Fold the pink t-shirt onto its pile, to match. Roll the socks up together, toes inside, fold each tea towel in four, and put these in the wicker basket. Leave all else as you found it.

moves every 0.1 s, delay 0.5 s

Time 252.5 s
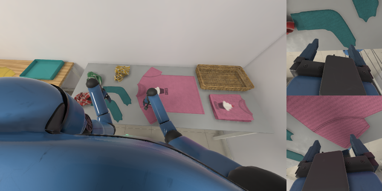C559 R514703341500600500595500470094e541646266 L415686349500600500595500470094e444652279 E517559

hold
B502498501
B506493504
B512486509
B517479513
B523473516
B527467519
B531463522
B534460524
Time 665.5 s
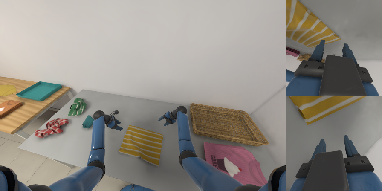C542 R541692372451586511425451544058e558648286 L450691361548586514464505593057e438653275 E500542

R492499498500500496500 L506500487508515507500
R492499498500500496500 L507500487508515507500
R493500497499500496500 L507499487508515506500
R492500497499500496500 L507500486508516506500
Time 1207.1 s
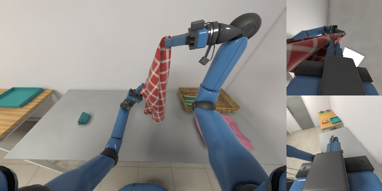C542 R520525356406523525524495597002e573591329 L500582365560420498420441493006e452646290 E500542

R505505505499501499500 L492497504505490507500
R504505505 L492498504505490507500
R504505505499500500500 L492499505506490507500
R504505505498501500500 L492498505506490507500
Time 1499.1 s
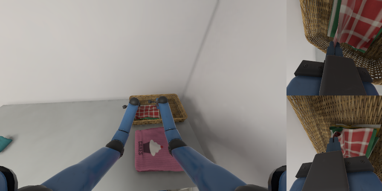C542 R533677411496583556505556417002e545639300 L480677408495582556506557418006e460639299 E500542

L500500500
hold
hold
R499500501501500500500 L500500501
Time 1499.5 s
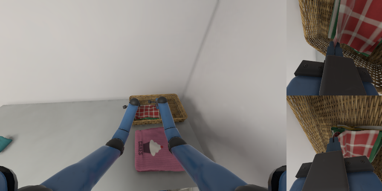C542 R533680414496582557506557418002e545637301 L480680410495582557506557418006e461638300 E500542

R499501502 L500501503
R500503504 L500502504
R500503506 L500503505501500500500
R500503507501500500500 L499504508
R499504507 L499505509
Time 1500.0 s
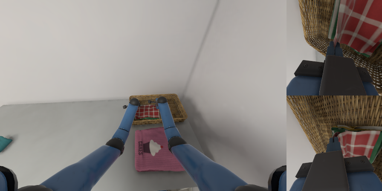C542 R533680414496582557506557418002e545637302 L480680410496582557506557418006e460637300 E500542

R499505508501500501500 L499505509501501500500
R499505509501499501500 L499505508
R500504508 L500504507
R500504505501500500500 L500504506
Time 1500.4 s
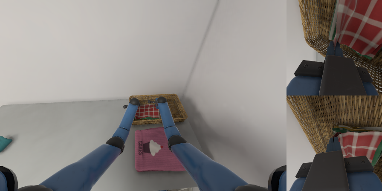C542 R533681417496582558506558419002e545636303 L480681413496581558506558419006e461636302 E500542

R499503504 L499503504
R499502503 L499501502
L500501501
hold
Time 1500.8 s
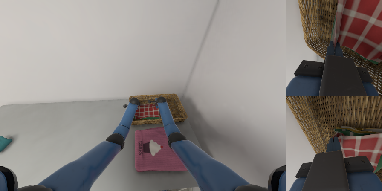C542 R533684421495581559506559419002e545633307 L479684417496581558505559419006e461633305 E500542

hold
hold
hold
R500499500499500500520 L500499499500499500516
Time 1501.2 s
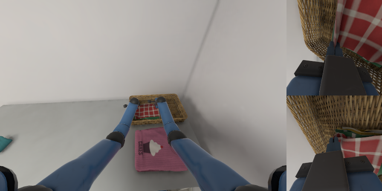C542 R532685422496581559506559420002e545631308 L479685418496581558505559419006e461631307 E500542

R500498501 L500498500
R500497502 L500497501
R500497502 L499497502
R500497503500501500500 L499497504
R500498505 L499497506501501500500
R499497507501501500500 L499497508
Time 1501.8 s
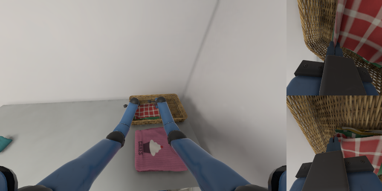C542 R532685422495581559506559419002e545631308 L479685418496581558506559419006e461631307 E500542

R499496508502500500500 L499497509502500500500
R499495510502500500500 L500495511503500500500
R500495510502501500500 L500494511502501500500
R500492509503501500500 L499492511502501500500
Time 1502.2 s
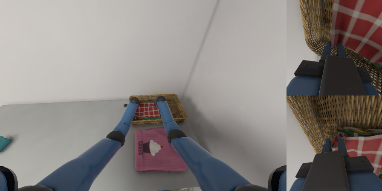C542 R532684423496581558505559419022e544629310 L479684420496581559506559419022e461630308 E500542

R499489508503501500500 L499489510503501500500
R499483504502501500500 L500484506502501500500
R500478500502501500500 L500478502502501500500
R500474496 L500473496
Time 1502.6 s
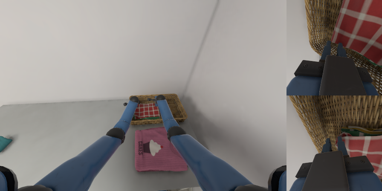C542 R532682428496579561504561421022e544625313 L479682425496579561505561421022e461626312 E500542

R500472492 L501471491
R501470488500499500500 L501470487500499500500
R502471484 L501471483
R502472482500499500500 L502473479500499500500
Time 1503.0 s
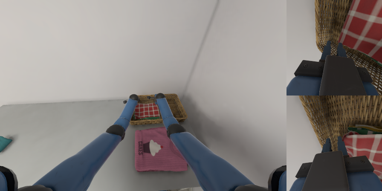C542 R532676430497577563503563423022e544626313 L479676428497577563504564423022e461625312 E500542

R502475480500499500500 L502476477500499500500
R502480481500499500500 L502480479500499500500
R501485484500499500500 L501485482500499500500
R501491488 L501491487500499500500
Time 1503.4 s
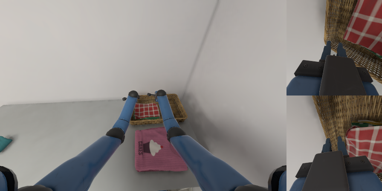C542 R532662425497577564504564423022e544630309 L479662422497577564504564424022e461630308 E500542

R501495492 L501494492
R500498496
hold
L500500500
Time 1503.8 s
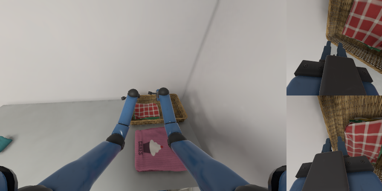C542 R533654418496576564505564424022e545635304 L479654414496576565505565424022e461635303 E500542

hold
R500499500500499500540 L499499499500500500540
R499500498499498499540 L497500497500499500540
R497501494499496497540 L494500493500499500540
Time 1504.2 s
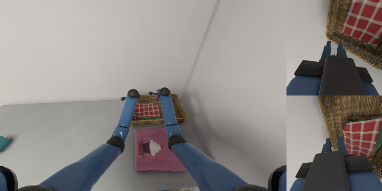C542 R533652415496577564505564424022e545636303 L480652411496576564506565424022e461636302 E500542

R493502490499493496540 L490500489499498499540
R491502487498491495540 L485500485499497498540
R489502484498488493540 L481500481500496498540
R488504481497486492540 L479500478500496499540
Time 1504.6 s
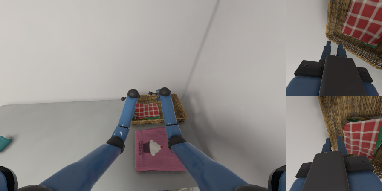C542 R533652414495577563507564423022e545636303 L479652410495576564506564424022e461636301 E500542

R488504480497486492532 L478501477499496499528
R488503481497486491500 L478501478499496498500
R487504481497486491500 L478501478499495498500
R487504481497486492500 L478501477499495498500
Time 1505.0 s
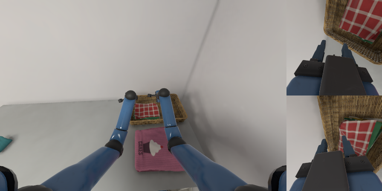C542 R529653409493579561522561424062e544638300 L473652404494577564511564424066e458640297 E500542

R488504480497486492500 L478501477499496498500
R488504480497486492500 L478501478499496498500
R488504481497486492500 L478501478499496499500
R488504481497486491500 L478501477499496499500
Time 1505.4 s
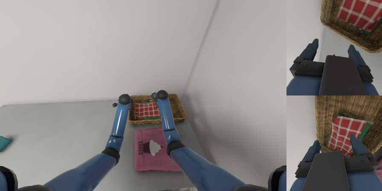C542 R524655401491583556546553429094e542641297 L463652394492578562517563424094e454646289 E500542

R488505480496486491500 L478501477499495498500
R488504480496486492500 L479500478499495498500
R488504481497486492500 L478500478499496498500
R488504481497486492500 L478501478499496499500
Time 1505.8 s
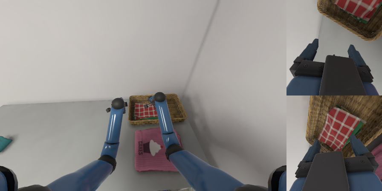C542 R518657392490586550566543439094e540643294 L454653384491579561524561425094e450650282 E500542

R489504481497486492500 L478501477499495499500
R488504480497486492500 L478501477499495498500
R488503480497485492500 L479501477499496498500
R488503481497485491500 L479501477499496498500
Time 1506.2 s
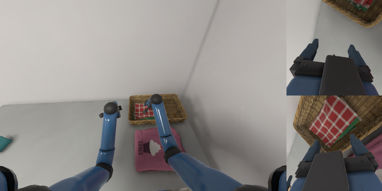C542 R512659382492590543585529455094e538644291 L443653373489580559531559426094e446653275 E500542

R489504481497486491500 L478500478500496498500
R489504481497487492500 L478501478499496499500
R490503483497488493500 L481501480499496499500
R492503486497490494500 L484500483499496499500
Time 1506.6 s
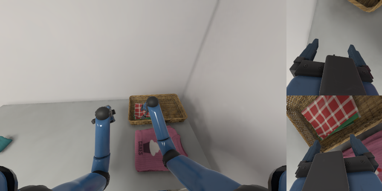C542 R507660375494592538594518472094e536646287 L434654364487581557537558427094e444656268 E500542

R494502490498492496500 L489500488
R496501493499495497500 L493500493500499499500
L496500496500499500500
hold
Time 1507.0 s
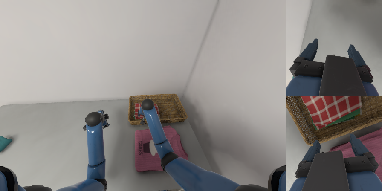C542 R503662367498594533600505492094e533647285 L425654355486582556543556429094e442657261 E500542

hold
hold
hold
hold
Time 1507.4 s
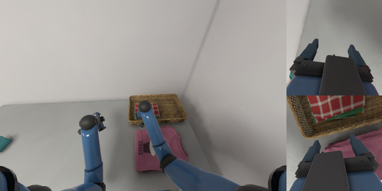C542 R501663364501595531600500500094e532647283 L421654351485582555545555430094e442658259 E500542

B500501500
B500504500
B499507500
B499510500
B498514500
B498517501
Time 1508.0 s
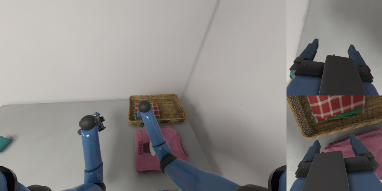C542 R501663364500595531600500500094e532647284 L421654351485582555545555430094e441658259 E500542

B498519501
B498521501
B497525500
B497528500
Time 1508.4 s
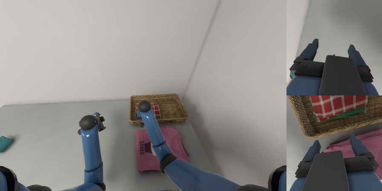C542 R501663364500595531600500500094e531647283 L421654351485582555545555430094e441658259 E500542

B497530501
B497532501
B496535501
B496538501
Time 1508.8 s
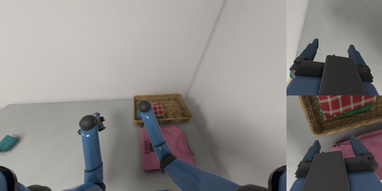C542 R501663364500595531600500500094e531647283 L421654351485582555545555430094e441658259 E500542

B496540501
B496542501
B495544502
B495546502
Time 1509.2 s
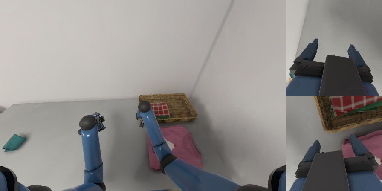C542 R501663364500595531600500500094e534647284 L421654351485582555545555430094e443658259 E500542

B495548501
B494550501
B494552501
B494553502
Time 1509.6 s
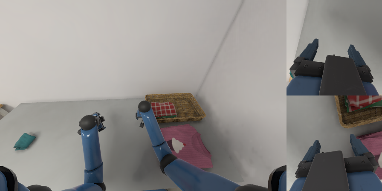C542 R501663364500595531600500500094e532647283 L421654351485582555545555430094e441658259 E500542

B494554502
B494555502
B495557501
B494558501
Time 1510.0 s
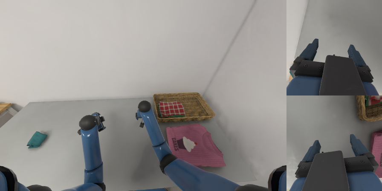C542 R501663364500595531600500500094e532647283 L421654351485582555545555430094e441658259 E500542

B494559502
B493559502
B494560502
B493560502
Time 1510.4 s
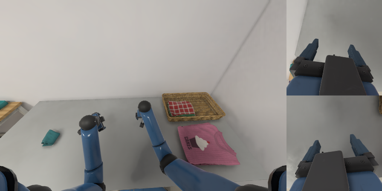C542 R501663364500595531600500500094e532647284 L421654351485582555545555430094e441658259 E500542

B494560501
B494560501
B494561502
B493560502
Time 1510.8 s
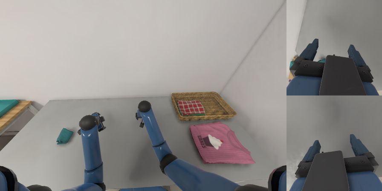C542 R501663364500595531600500500094e532647284 L421654351485582555545555430094e442658259 E500542

B493560502
B493559502
B494559501
B494558501
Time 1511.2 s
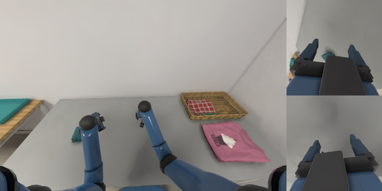C542 R501663364500595531600500500094e532647283 L421654351485582555545555430094e441658259 E500542

B494557502
B494555502
B494554501
B494553501
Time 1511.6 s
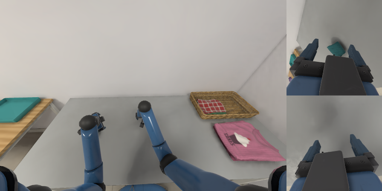C542 R501663364500595531600500500094e532647284 L421654351485582555545555430094e442658259 E500542

B495552502
B495550502
B495548501
B495546501
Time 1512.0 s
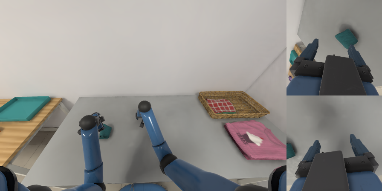C542 R501663364500595531600500500094e535647284 L421654351485582555545555430094e445658259 E500542

B495544501
B495542501
B496540501
B496538502
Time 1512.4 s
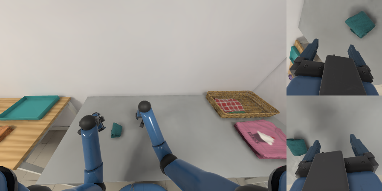C542 R501663364501595531600500500094e532647283 L421654351485582555545555430094e442658259 E500542

B496536501
B496533501
B497530501
B497527501
